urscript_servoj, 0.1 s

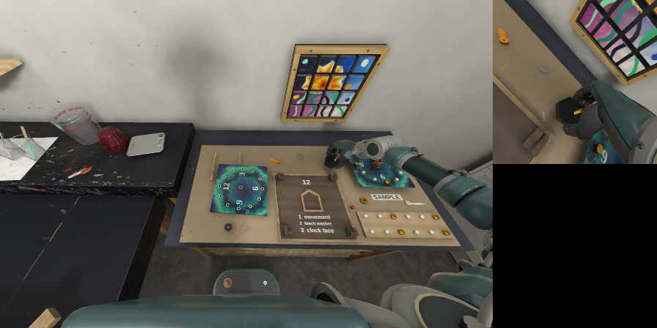R joints 53 70 -72 83 81 -35 -2, 571 -393 854, 0 0 -100, 97 25 0, 50, tips 16 14 124, 20 79 125, 3 79 126, -13 79 122, -28 75 109. Torso joints 729. Base. Head 0 54. Camera 127 -6 1441, 59 0 -81, 0 -100 0
servoj([0.9227, 1.2223, -1.2482, 1.4547, 1.4108, -0.6102, -0.0400])
rq_move(121)
set_thumb([0.016, 0.014, 0.124])
set_index([0.020, 0.079, 0.125])
set_middle([0.003, 0.079, 0.126])
set_ring([-0.013, 0.079, 0.122])
set_little([-0.028, 0.075, 0.109])
set_torso([0.729])
set_base([0.000, 0.000, 0.0000])
set_head([0.0015, 0.9423])

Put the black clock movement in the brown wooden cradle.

servoj([0.9219, 1.2944, -1.2476, 1.6672, 1.0590, -0.6876, 0.5021])
rq_move(161)
set_thumb([0.015, 0.041, 0.118])
set_index([0.020, 0.064, 0.123])
set_middle([0.004, 0.071, 0.124])
set_ring([-0.012, 0.075, 0.122])
set_base([0.000, 0.000, -0.0001])
set_head([0.0013, 0.9407])
